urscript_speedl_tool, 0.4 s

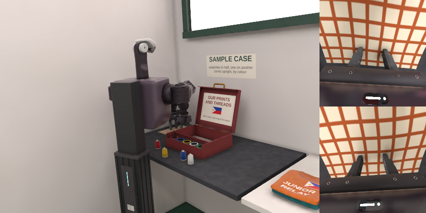R 148 640 1991, 0 100 0, 82 0 58, 47. L 65 640 2106, 0 100 0, -81 0 -58, 47. Base. Camera 653, -2 21 98, 100 8 0

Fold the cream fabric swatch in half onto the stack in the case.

speedl(in_tool([0.000, 0.000, 0.000, 0.00, 0.00, 0.01]), a=5) # right
rq_move(160) # right
speedl(in_tool([0.000, 0.000, 0.000, 0.00, 0.00, 0.00]), a=5) # left
rq_move(161) # left
set_base([0.000, 0.000, 0.000])
